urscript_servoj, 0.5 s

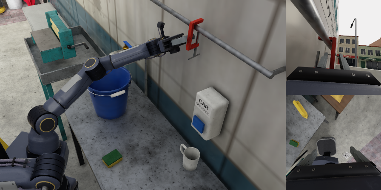R joints -15 11 4 83 -20 93 18, 420 -200 447, 0 0 -100, 0 -100 0, 110. L joints 54 51 84 38 36 47 93, 648 464 704, 70 -46 55, -58 -81 5, 36. Torso joints 538. Camera 726 -474 1213, -20 73 -66, 96 27 0
servoj([-0.2567, 0.1905, 0.0613, 1.4466, -0.3434, 1.6159, 0.3211]) # right
rq_move(0) # right
servoj([0.9368, 0.8848, 1.4668, 0.6710, 0.6236, 0.8263, 1.6182]) # left
rq_move(171) # left
set_torso([0.538])

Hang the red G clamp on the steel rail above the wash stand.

servoj([1.0698, 0.8909, 1.5304, 0.8115, 0.6689, 0.8100, 1.5608]) # left
rq_move(163) # left
